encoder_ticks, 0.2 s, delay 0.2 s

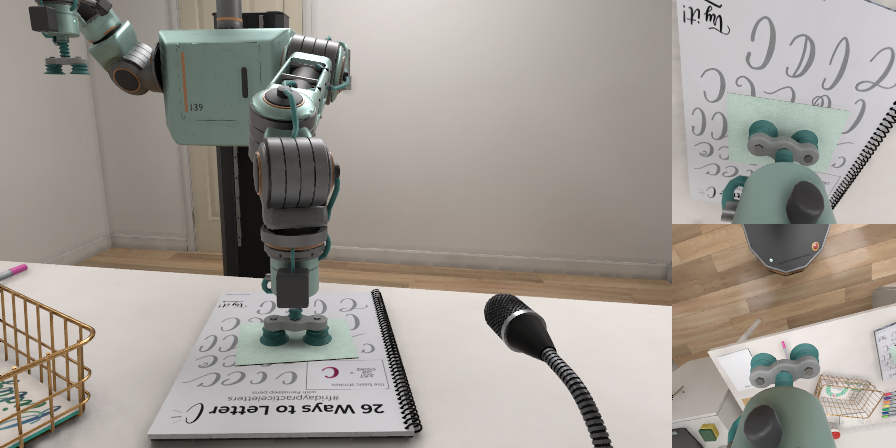R joints 146 21 56 111 61 -44 -4, 453 -135 313, 0 0 -100, 0 100 0, 40. L joints 90 7 10 26 21 -62 -14, 731 325 9, 0 0 -100, -19 98 0, 40. Torso joints 592. Camera 1171 437 264, -96 -15 -26, -15 99 1
3706,2285,2690,3315,2747,1546,2006,40,3071,2123,2157,2346,2283,1339,1886,40,592

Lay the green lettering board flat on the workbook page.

3707,2286,2691,3317,2747,1547,2007,40,3135,2136,2169,2430,2308,1363,1867,40,592
